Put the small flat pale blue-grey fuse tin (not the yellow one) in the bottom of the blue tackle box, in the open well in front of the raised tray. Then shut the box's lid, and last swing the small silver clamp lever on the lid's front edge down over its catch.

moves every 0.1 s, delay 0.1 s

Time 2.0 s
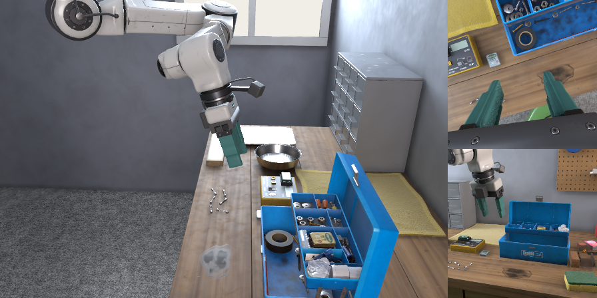C524 R510597452532595493483498401059e495532540

R524545531501492500500
R522543527501494499500
R519538521501496499500e490518511
R515532516e493513506
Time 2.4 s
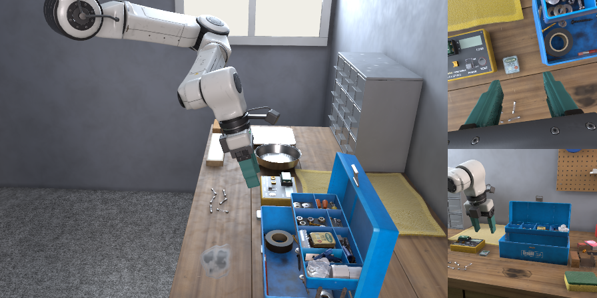C524 R520616465532595497493499400059e489543549

R511524511e495510503
R508517507500499500500e497508501
R505510504
hold
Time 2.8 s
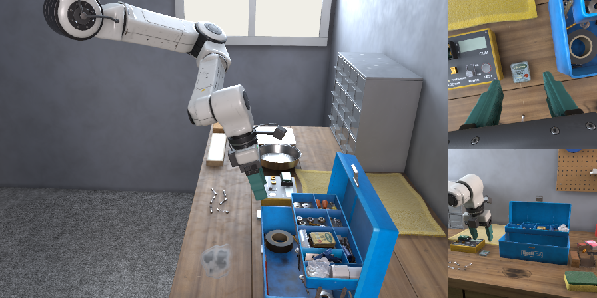C524 R524626469532595498495500400059e487548551

hold
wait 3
R500499499
hold
hold
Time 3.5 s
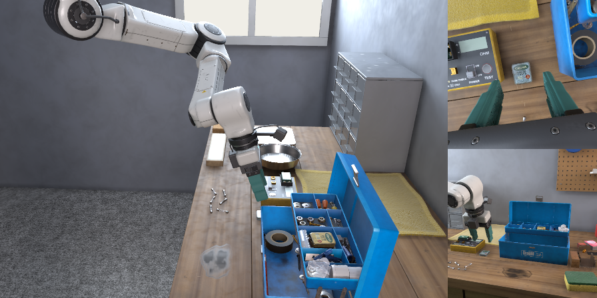C524 R524626469533595498495500400059e486548551

R500501500501500500486
R501508500501500501500
R502517500500500502500
R504526500500500502500
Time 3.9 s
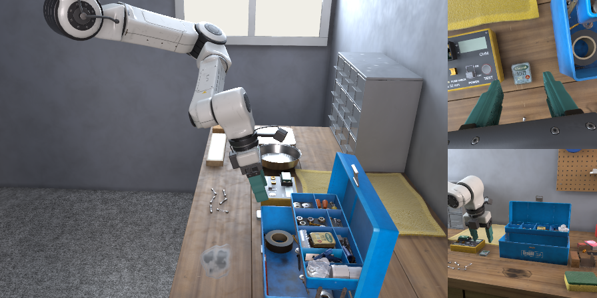C524 R525627469532595499495500400057e487549550

R506529500500500502500
R507526499
R507521500
R504514500
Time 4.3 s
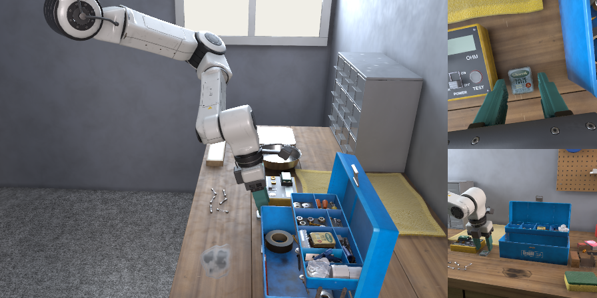C524 R527638469529596499495500400045e486555547

R502508500
hold
hold
R499500500500500500487
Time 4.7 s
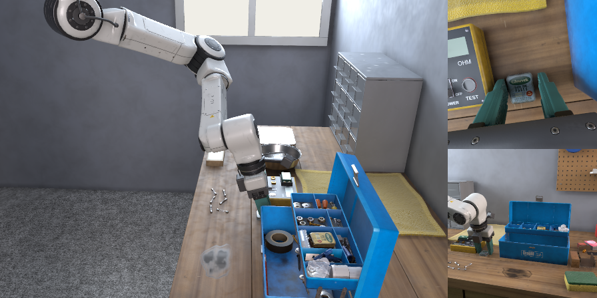C524 R528643469529596499495500400045e486558546

hold
hold
hold
hold
hold
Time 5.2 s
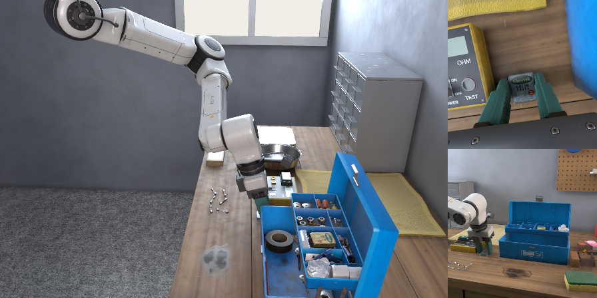C524 R528643469529596499495500400037e486558546

hold
R500499500500500500495
hold
hold
R500500500
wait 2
R499498500
R498488500e503490502
R497476500e504483505
R496461500e505476507
R495451498e505472508
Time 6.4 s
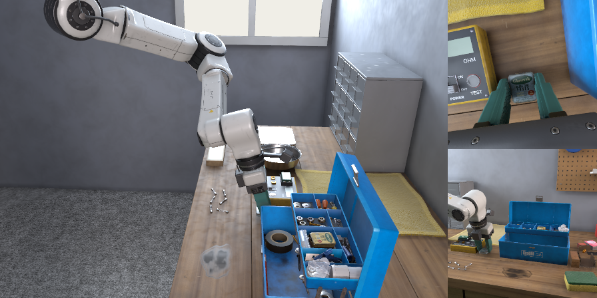C524 R527638469530596499495500400037e486554548

R495448491e509470500
R495452481e513473489
R497463466
R500476454
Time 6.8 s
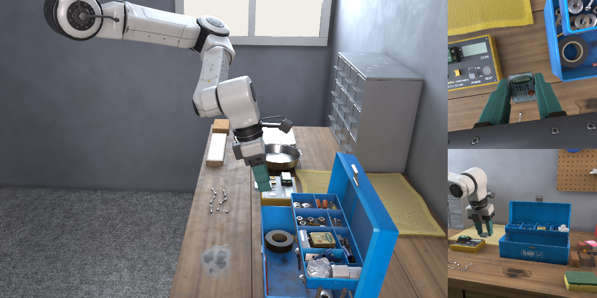C524 R526620467530596498495500400037e490542548

R502488447
R503495445
R503497444
R503498445
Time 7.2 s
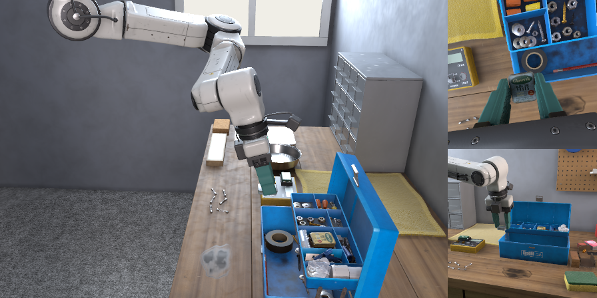C524 R526611445529596499495500400037e498541529

R503498450
R503499457
R502499469
R501499480
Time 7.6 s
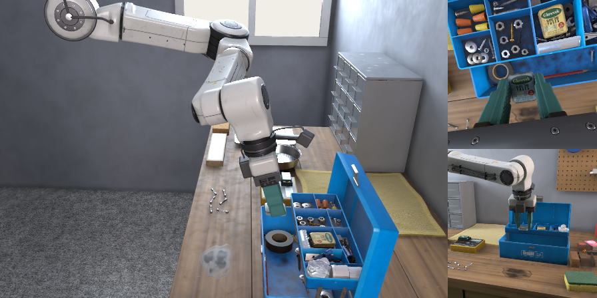C524 R528610424529596499495500400037e502542509

R500499491
R500500497
hold
hold
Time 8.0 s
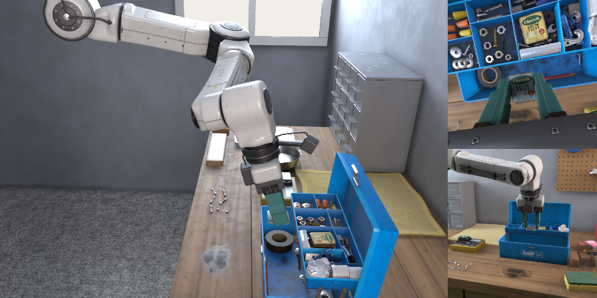C524 R529610418529596499495500400037e502542503

hold
hold
R500500501
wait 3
R501510501500500501500
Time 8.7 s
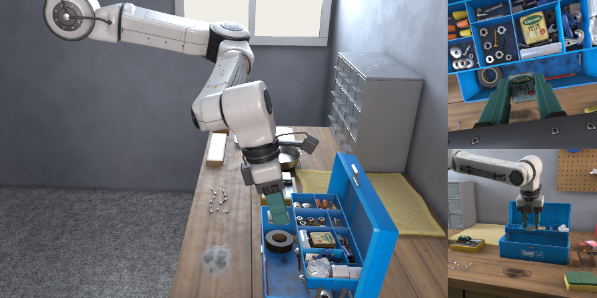C524 R529610418529596499495500400037e502542504

R501521501500500502500
R502531500500500503500e497513496
R503535500
R504537500500500501500
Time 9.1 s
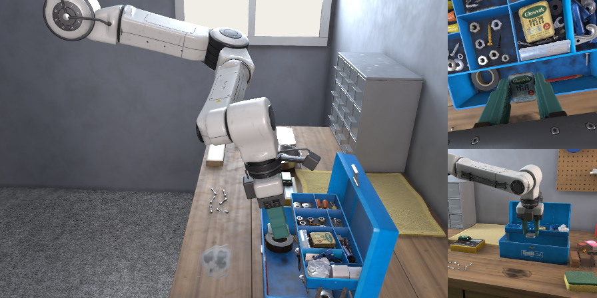C524 R529620418526597499495500400037e501546503

R503537500
R503534500
R503530500
R502522500
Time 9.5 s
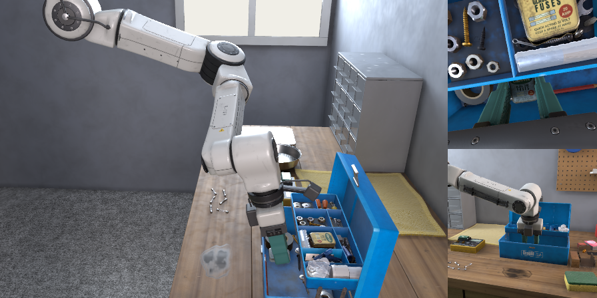C524 R531635419526597499495500400037e499554500

R501515500
R500509500
R501505500500500500511
R500502500
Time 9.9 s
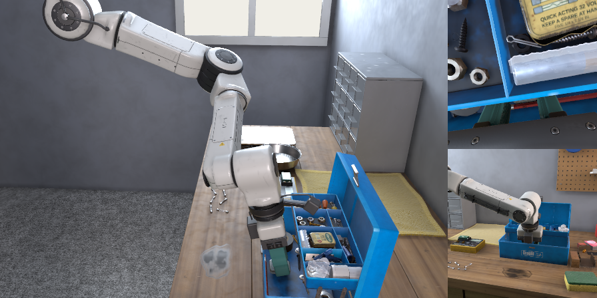C524 R531641419526597499495500400037e498558499

hold
hold
hold
hold
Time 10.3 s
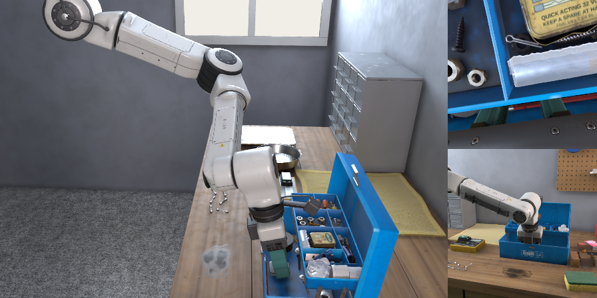C524 R531642419526597499495500400047e497558499

hold
hold
R499488500
R498475500
R497460500
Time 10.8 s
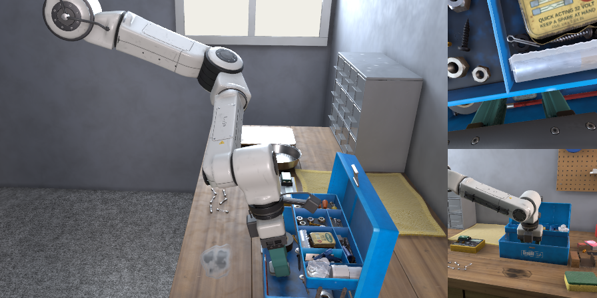C524 R531638419526597499495500400048e498557499

R495451500500500500503
R497445500500500499500e509469507
R498445499500500498500e508468505
R501444498500500496500e507467503
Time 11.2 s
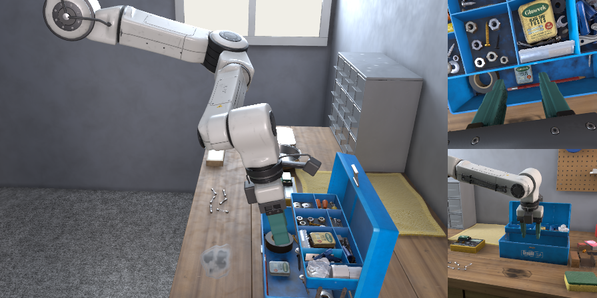C524 R530618419527596499495500400048e501547503

R503444497500500495500
R510446496500500494500
R519449496500500494500
R531456495500500492500
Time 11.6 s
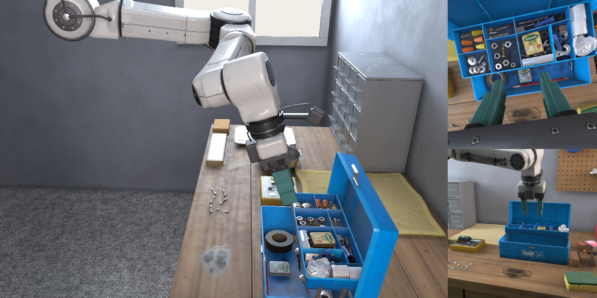C524 R533595417534594498495500400051e503534504

R540463493499500491500
R542472493499500491500
R539478494499500492500
R529485496500500494500
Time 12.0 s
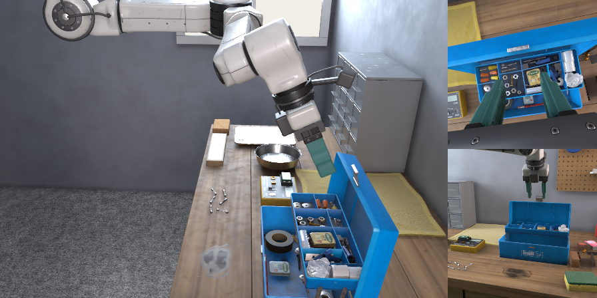C524 R549580415545589498495500400051e504525501

R519490498500500496500
R509495499
hold
hold
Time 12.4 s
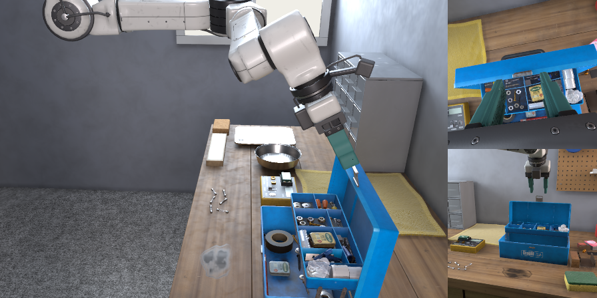C524 R556577414549587498495500400051e504523499

hold
hold
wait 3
R503506499
R506512499
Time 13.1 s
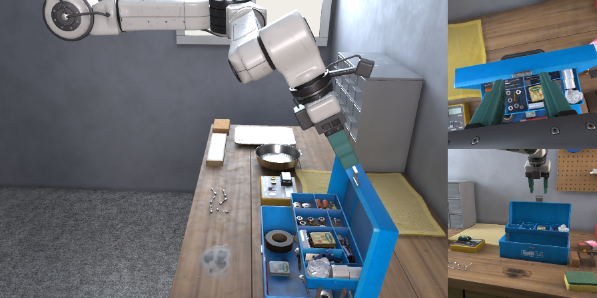C524 R556577414550587498495500400051e504523499

R508515499
R508514500
R506511500
R505508500
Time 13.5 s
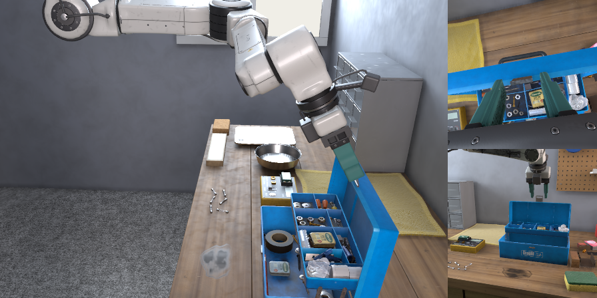C524 R559583414549587498495500400051e504526497

hold
hold
hold
R500500500500500500478
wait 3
